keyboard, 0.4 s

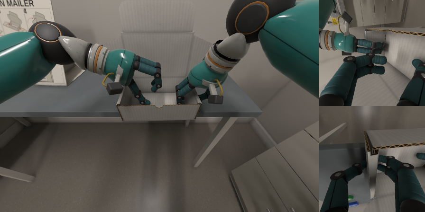R 97 235 263, -17 95 27, -98 -16 -7, 21, tips 0 -18 143, 12 21 145, -12 19 145. L 14 164 250, 89 44 9, -45 88 12, 61, tips 0 96 129, 12 18 116, -12 18 116. Base. Head 0 45. Camera 1018, 0 70 71, 100 0 0

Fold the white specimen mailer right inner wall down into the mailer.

R> d2 w1 x21 thumb 0 7 -2 index 0 -6 -1 middle 0 -6 -1 L> a1 z5
